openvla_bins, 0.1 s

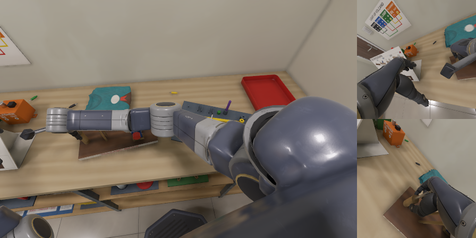R -420 60 670, -6 62 78, -50 -70 51, 17, tips 16 24 124, 15 68 126, 6 45 70, -10 41 63, -22 40 56. L -526 76 460, 0 60 80, 57 66 -49, 96, tips 15 12 123, 21 -106 124, 4 -106 125, -13 -107 122, -28 -104 102. Base. Camera 674, 0 -60 -80

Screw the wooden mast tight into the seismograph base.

128 128 128 128 128 128 36 123 131 128 133 126 128 128 128 128 128 128 128 128 128 128 128 128 128 128 128 128 255 128 128 128 128 128 128 128 128 128 128 128 128 128 128 128 128 128 128
